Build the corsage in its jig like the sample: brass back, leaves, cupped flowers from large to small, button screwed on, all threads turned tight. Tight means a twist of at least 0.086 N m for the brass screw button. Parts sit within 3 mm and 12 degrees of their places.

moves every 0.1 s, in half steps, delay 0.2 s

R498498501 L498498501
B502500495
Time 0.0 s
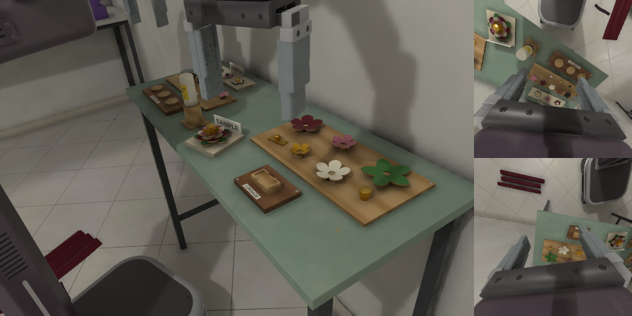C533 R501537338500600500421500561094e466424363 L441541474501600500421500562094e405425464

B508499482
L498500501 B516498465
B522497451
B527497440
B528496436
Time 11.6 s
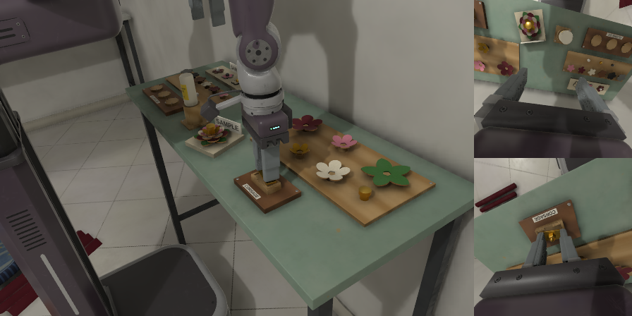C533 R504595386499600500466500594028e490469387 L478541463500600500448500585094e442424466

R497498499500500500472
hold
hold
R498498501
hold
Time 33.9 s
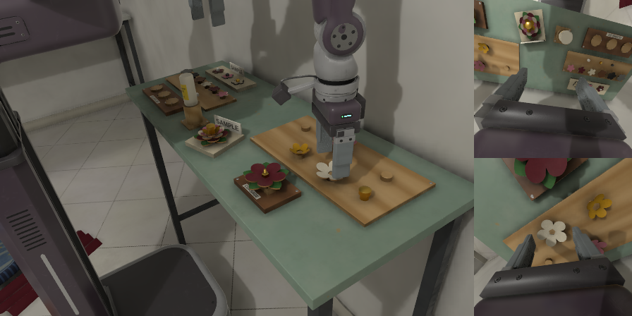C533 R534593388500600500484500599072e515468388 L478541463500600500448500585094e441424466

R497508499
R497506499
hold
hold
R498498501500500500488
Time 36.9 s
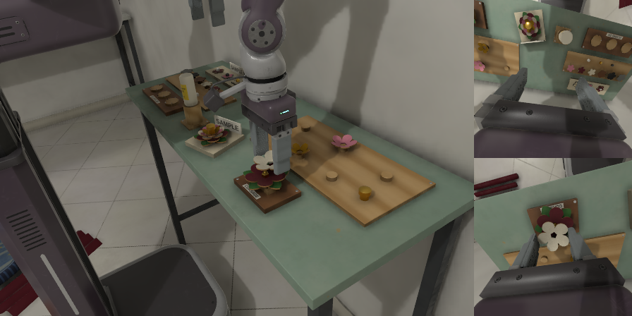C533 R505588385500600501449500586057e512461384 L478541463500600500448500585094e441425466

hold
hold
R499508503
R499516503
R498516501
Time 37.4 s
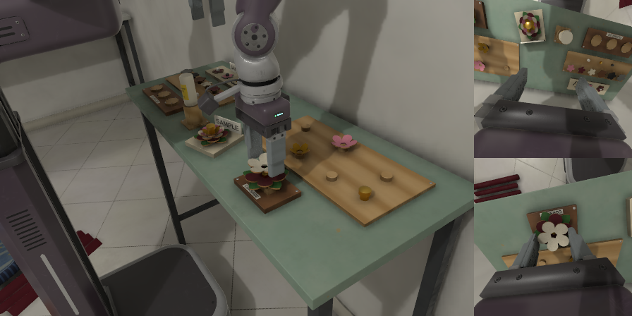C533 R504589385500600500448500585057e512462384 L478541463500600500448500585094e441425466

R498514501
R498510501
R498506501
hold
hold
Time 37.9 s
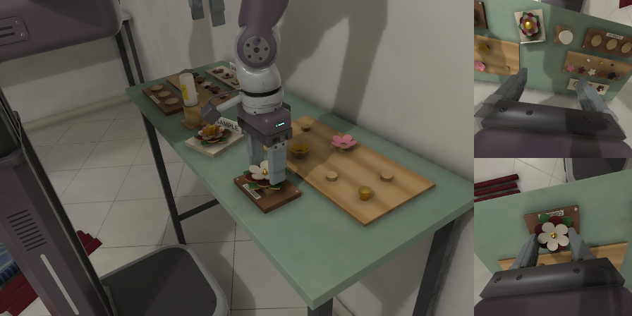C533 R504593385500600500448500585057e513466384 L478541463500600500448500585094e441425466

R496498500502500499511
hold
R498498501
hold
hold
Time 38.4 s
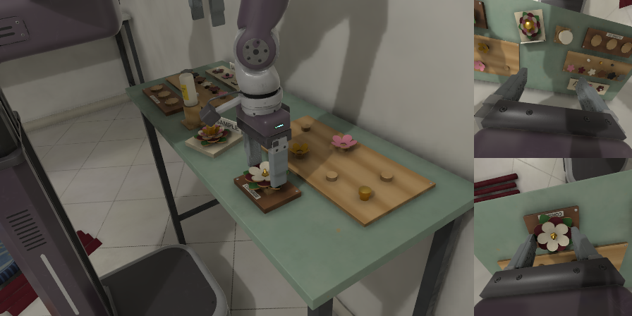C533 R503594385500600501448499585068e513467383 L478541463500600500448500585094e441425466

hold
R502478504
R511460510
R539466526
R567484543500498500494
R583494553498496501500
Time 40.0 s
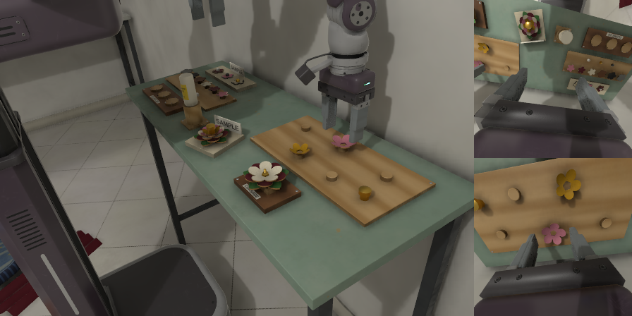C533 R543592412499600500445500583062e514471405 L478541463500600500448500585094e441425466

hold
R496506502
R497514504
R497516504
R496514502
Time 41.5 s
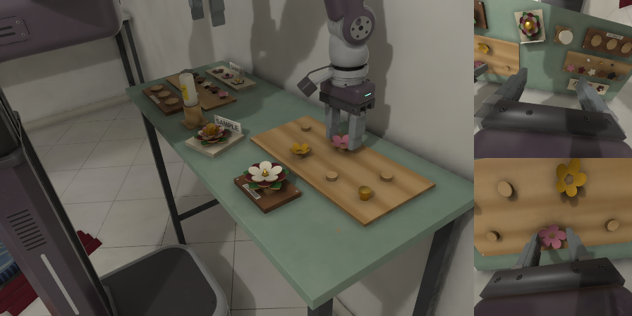C533 R544597412500600500443500582050e515476406 L478541463500600500448500585094e441425466

hold
hold
hold
hold
hold
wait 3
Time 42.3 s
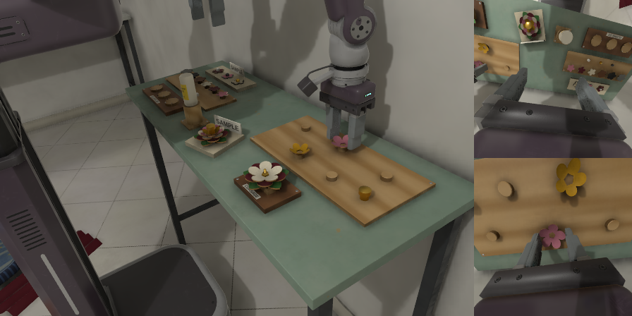C533 R544597412500600500443500582046e515476406 L478541463500600500448500585094e441425466

hold
R498478501
R495458498
R475448485500502500500
R451452472500504500500
R435472462
R423492455500502500500
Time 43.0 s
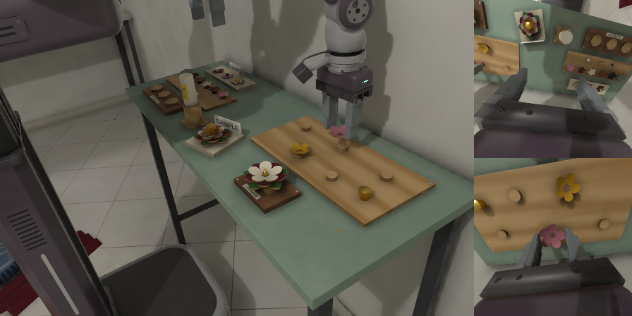C533 R540589410500600500444500583046e514468405 L478541463500600500448500585094e441425466

R419500452
R419500452500502500500
R417500451
R420498454501502502500
R426500458
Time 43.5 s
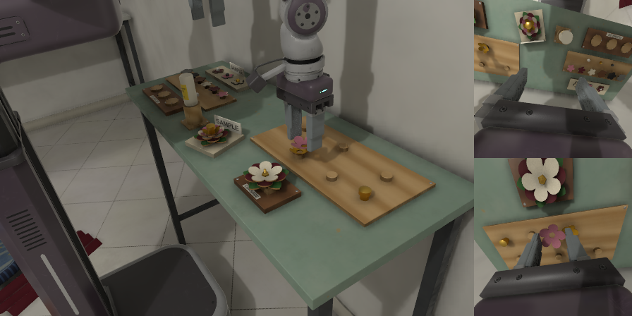C533 R520587397501600500446500584046e512460397 L478541463500600500448500585094e441425466

R436500464498502501500
R454504473
R469508482500502500500
R480506492
R493502499
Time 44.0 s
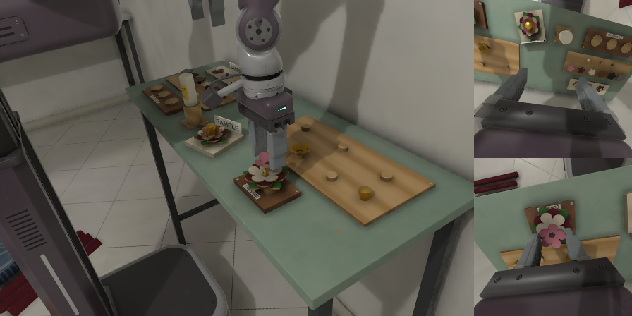C533 R504588386500600500447500585046e511460386 L477541463500600500448500585094e441425466

hold
hold
hold
hold
R498504501498502501500
R500512500
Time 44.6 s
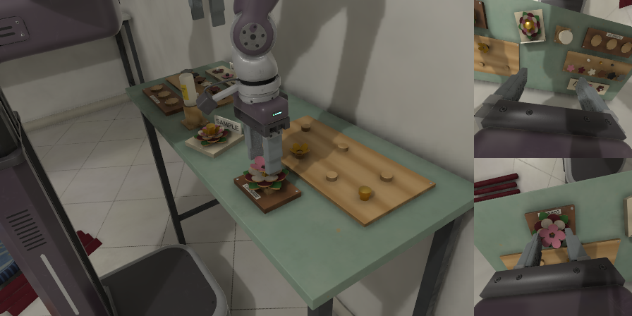C533 R503589386500600501447500585046e511462384 L478541463500600500448500585094e441425466

R500514500
R498510501
R497506499
R497504499
hold
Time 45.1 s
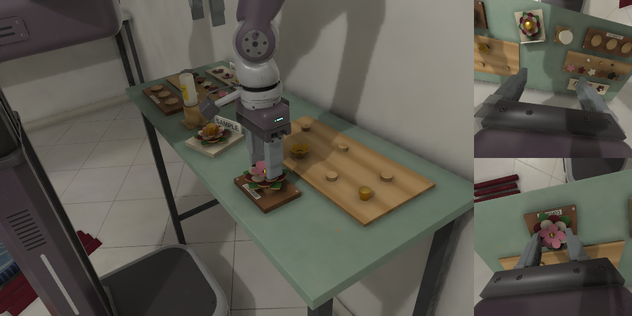C533 R503592386500600500448500586046e511465385 L478541463500600500448500585094e441425466

R498502501
hold
hold
R498498501500500500510
hold
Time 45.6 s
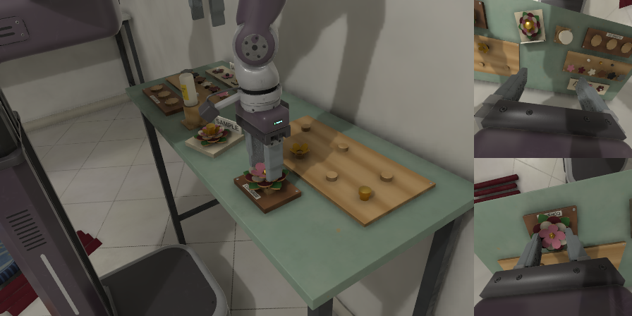C533 R503593386500600500448500586046e512466385 L478541463500600500448500585094e441425466

hold
hold
hold
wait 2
R504478509500504500500
R515462522500506500500
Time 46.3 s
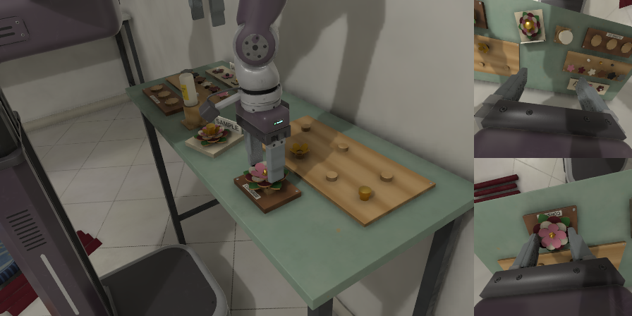C533 R503593386499600500448500586056e512466385 L478541463500600500448500585094e441425466

R536472547499508498500
R555492569500510500495
R563504576500512500500
R558510570500510500500
R543518553502508499500
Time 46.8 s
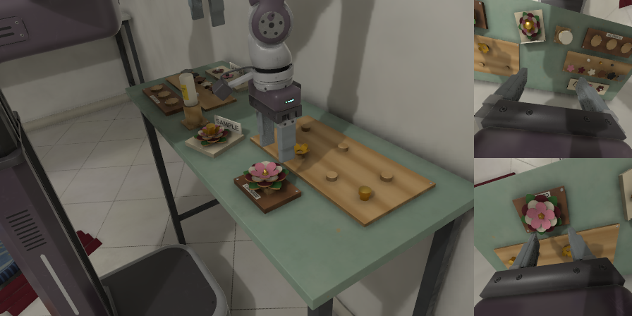C533 R511588395500600500454500589052e511460395 L477541463500600500448500585094e441425466

R527522534502506499500
R515514517
hold
hold
hold
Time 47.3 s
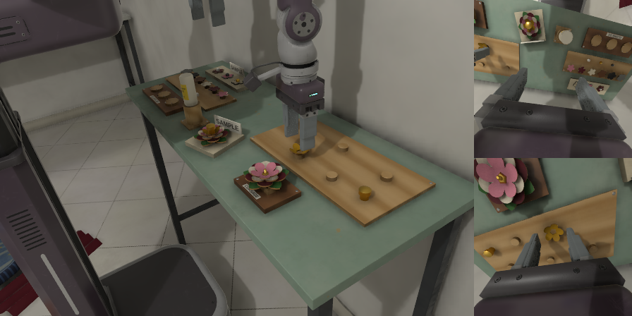C533 R521592408500600500460500592051e511465406 L478541463500600500448500585094e441425466

R498508501500502500500
R497516504
R496516502
R498512501
R498510501
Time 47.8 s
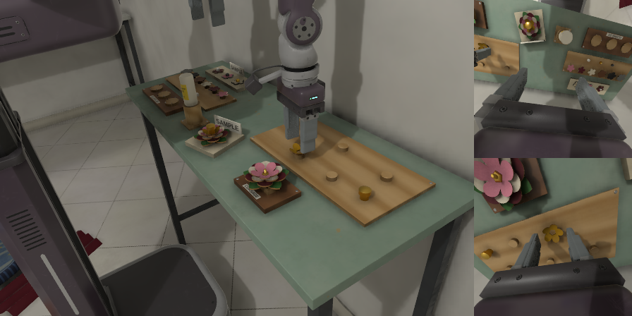C533 R521594409499600500461500592051e512467406 L478541463500600500448500585094e441425466

R498506501
hold
hold
R496498500499500498488
hold
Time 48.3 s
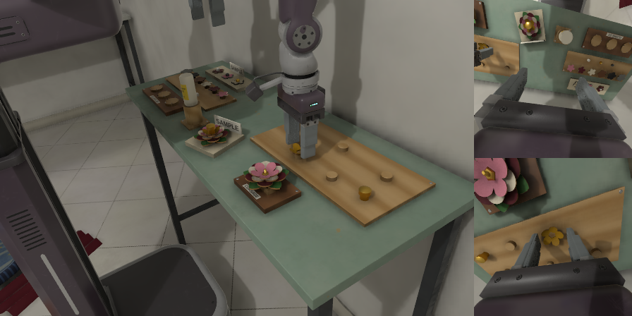C533 R521597409499600500461500592051e512470406 L478541463500600500448500585094e441425466

R498498501
R498498501500500500500
R498498501
hold
R498498501500500500496
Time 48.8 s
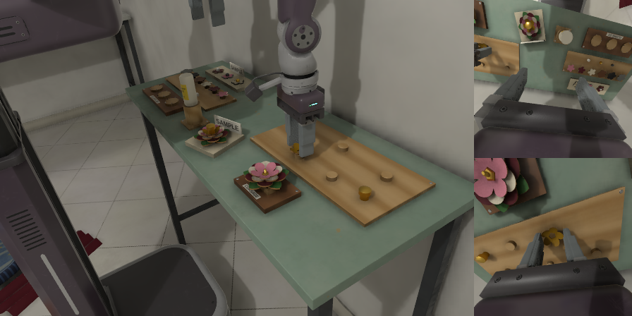C533 R521597409500600500461500592039e512470406 L478541463500600500448500585094e441425466

hold
hold
R496498500
hold
hold
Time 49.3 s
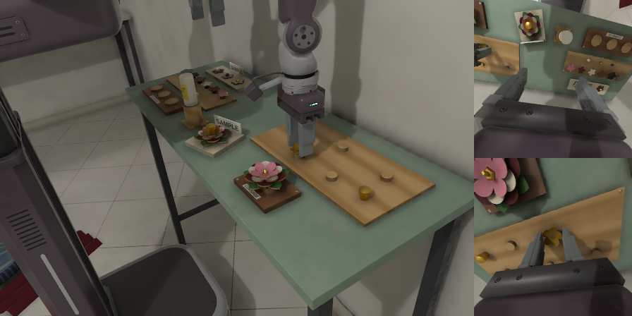C533 R521597409500600500461500592036e512470406 L478541463500600500448500585094e441425466

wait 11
R497476499500504500500
R494454496500510500500
R479448479500520500500
R462458458500530500500e498458468 Le498500501
R451476444500534500500e500476453
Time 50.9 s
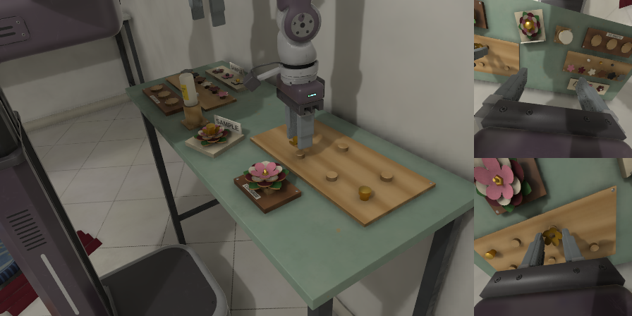C533 R521591408500600500466500594036e511465406 L478541463500600500448500585094e441425466

R443492436500536500500e504492443 Le500502500
R445500436500534500500
R450504442500530500500
R460506457498524501500
R473508471498518501500
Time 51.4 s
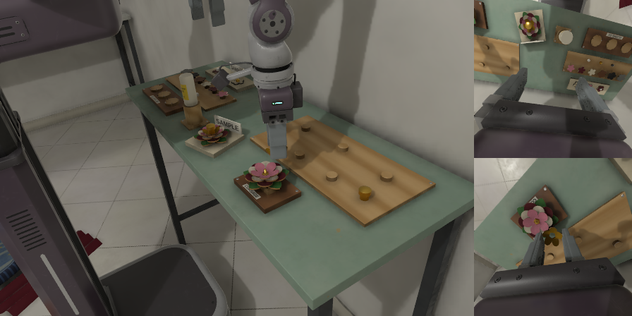C533 R508587391500600501497499600036e511459392 L478541463500600500448500585094e441425466

R484506485
hold
hold
R498498501
hold
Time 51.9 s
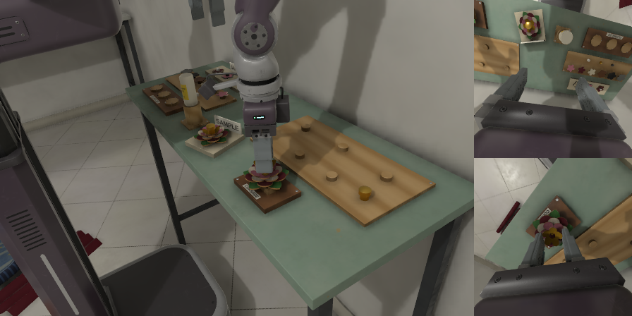C533 R503589386500600500507500600036e511462384 L478541463500600500448500585094e441425466

R497506499
R498512501
R498512501
R498508501
hold
hold
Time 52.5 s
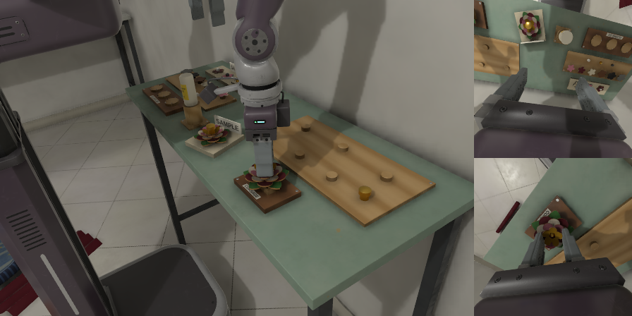C533 R503591385500600500507500600036e511464384 L478541463500600500448500585094e441425466

hold
hold
R498498501500502500510
hold
hold
hold
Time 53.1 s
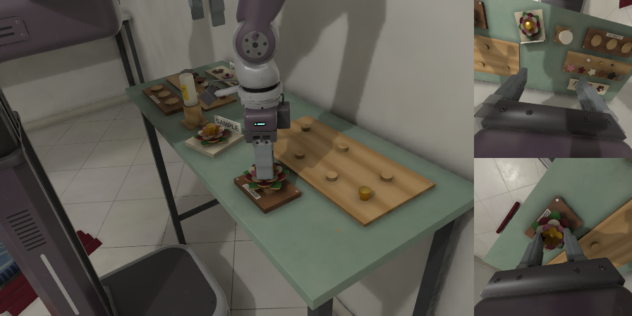C533 R503592385500600500508500600046e512465384 L478541463500600500448500585094e441425466

hold
hold
R509482496500474500500
R524468491500448500500
R546476485500430500500
R565492478502418499488
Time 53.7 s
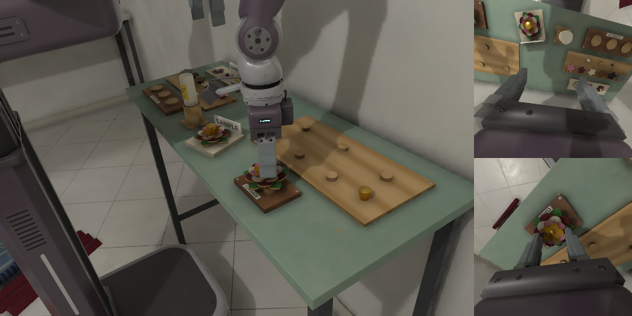C533 R505589385499600500495500600046e511463384 L478541463500600500448500585094e441425466

R572500474502414499500
R576500473499412498500
R574500474499412498500e506514488 Le502500499
R576500474500412500500
R575504475502412499500
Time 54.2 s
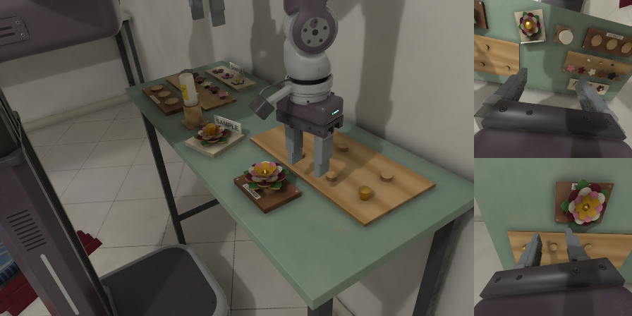C533 R524588379500600500425500566046e512461380 L478541463500600500448500585094e441425466

R568512476501416497500
R555520480499428498500
R538522486499444498500
R517514494499468498500
hold
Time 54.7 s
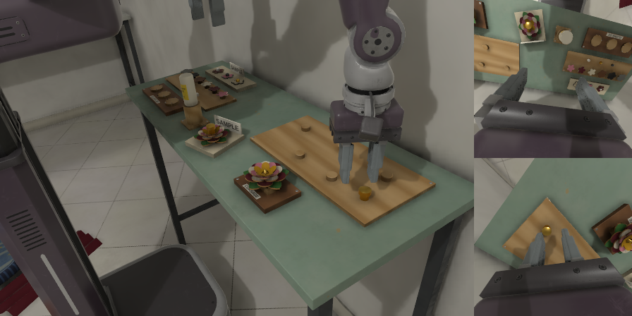C533 R542592373499600500400499498034e514469377 L478541463501600500448500585094e441425466

hold
hold
hold
hold
R500508500
R503518501
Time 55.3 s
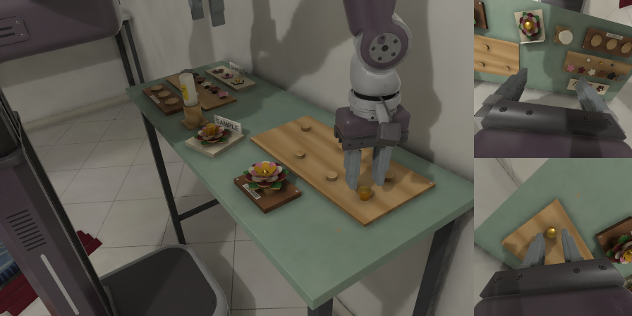C533 R544593373500600500401500489034e515472377 L477541463500600500448500585094e441425466

R501520502
R500516500
R497510499
R500506500
R498502501
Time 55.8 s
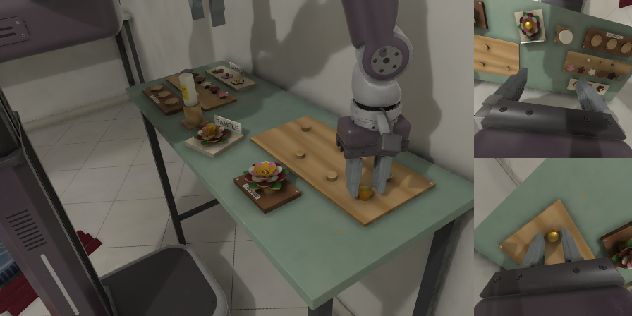C533 R544598373499600500401499489034e515476377 L478541463500600500448500585094e441425466

hold
R496498502500500500466
hold
hold
hold
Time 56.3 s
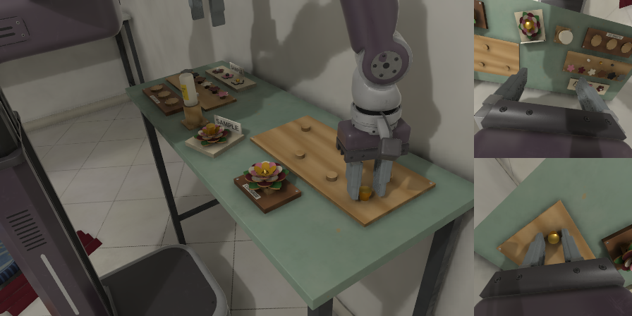C533 R544599373500600500401500489032e515477377 L478541463500600500448500585094e441425466

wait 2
R497472499502490499500
R494448501502474499500
R473438508500444500500
R449440518500416500500
R424462526500406500500
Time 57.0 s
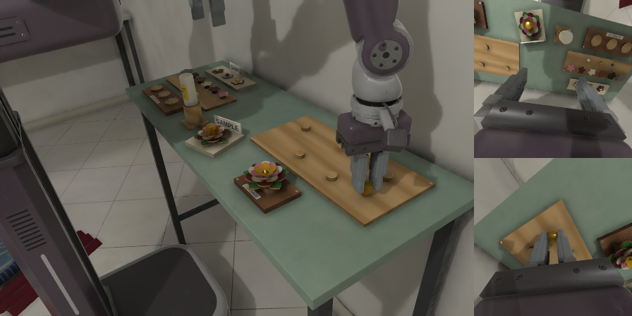C533 R544593373500600501402500480020e515472377 L478541463500600500448500585094e441425466

R406488532500412500500
R400500532500444500500
R398502533501476502500
R405500532501478502500
R415500527500466500500
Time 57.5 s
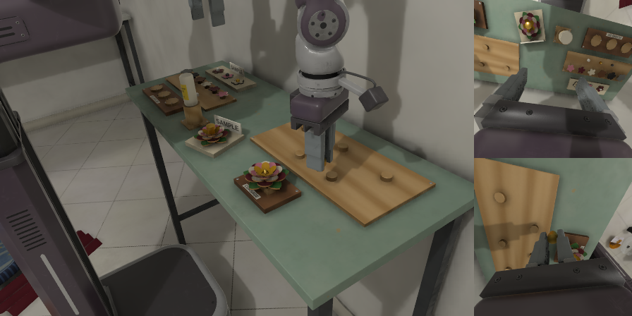C533 R524586379501600500440500420020e511459380 L477541463500600500448500585094e441425466

R434506520500462500500
R456510514501466502500
R475506508501480502500
hold
R498498501
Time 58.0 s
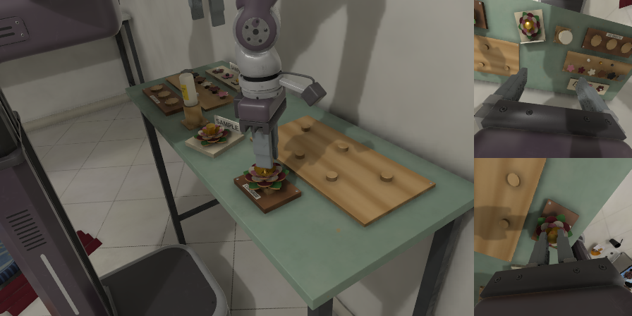C533 R504587385500600500466500406020e510460384 L477541463500600500448500585094e441425466

R498498501500500500500
R498500501
R498502501
R499504503
R499506503
R498506501
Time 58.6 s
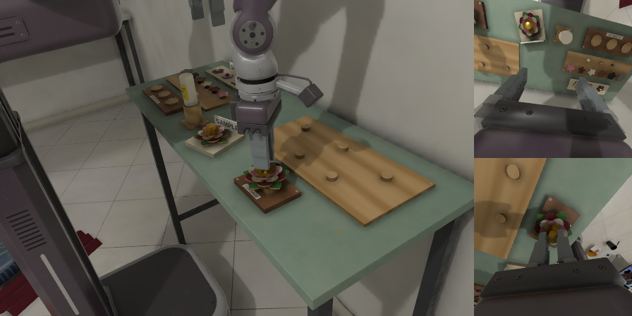C533 R503588385500600500469500405020e510461384 L478541463500600500448500585094e441425466

R497506499
R497504499
R498500501
hold
hold
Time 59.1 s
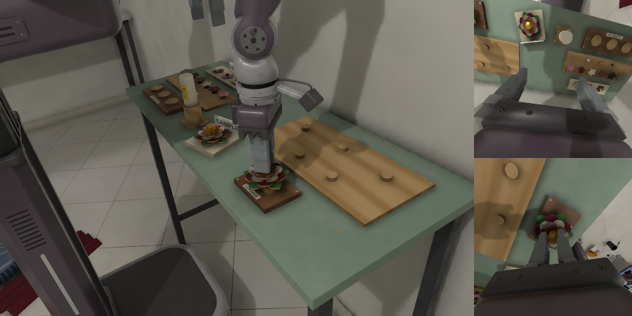C533 R503590385500600500469500405020e510463384 L478541463500600500448500585094e441425466

R498500501500548500500
R498500501500596500500
R498500501500612500500
R498500501500614500500e508504498 Le499500498
R498500501500616500500
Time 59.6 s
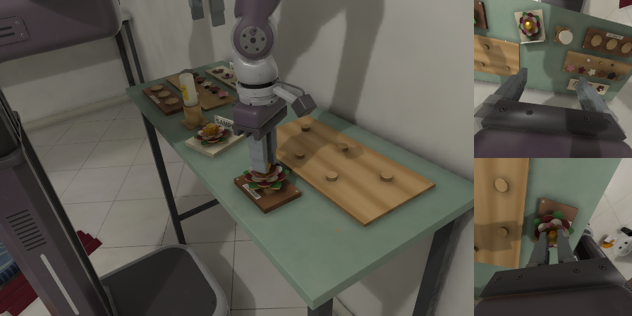C533 R503590385500600500438500422020e510463384 L478541463500600500448500585094e441425466

R497500499500616500500
R497500499498616501500
R498500501498614501500
R498500501500614500500
R498500501500616500500
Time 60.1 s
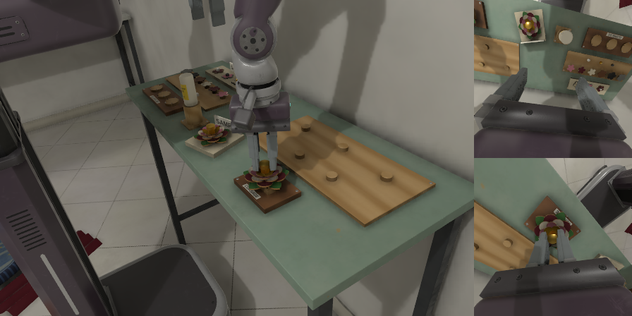C533 R503590385500600500402500519020e511463384 L478541463500600500448500585094e441425466

R497500499500616500500
R497500499500616500500
R498500501500616500500
R496500502498616501500
R496500502500614500500
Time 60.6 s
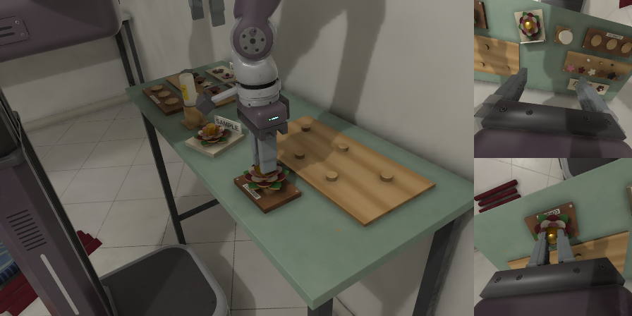C533 R503590385500600500470500595020e511463384 L478541463500600500448500585094e441425466

R496500502500616500500
R498500501500614500500
R498500501500616500500
R498500501502616499500
R498500501502614499500
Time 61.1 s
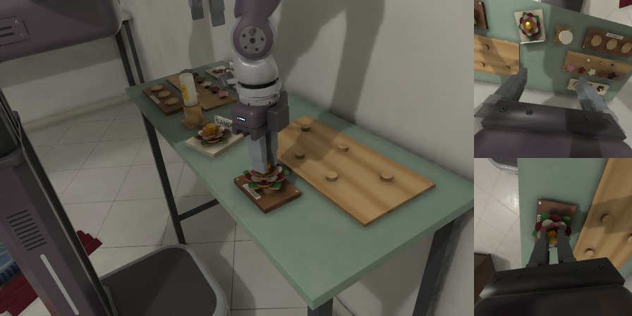C533 R503590385500600499571500571020e511463385 L478541463500600500448500585094e441425466

R498500501500616500500
R498500501498614501500
R498500501500616500500
R498500501500616500500e508504498 Le500502500
R498500501500614500500
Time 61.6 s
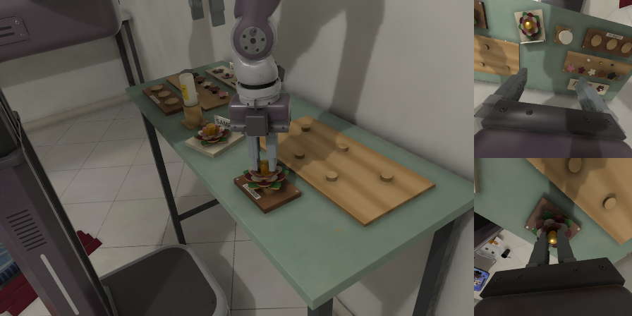C533 R503590385500600500595500470020e510463385 L478541463500600500448500585094e441425466

R498500501500610500500
R498500501500582500500
R498500501500550500510
R498500501500526500509
hold
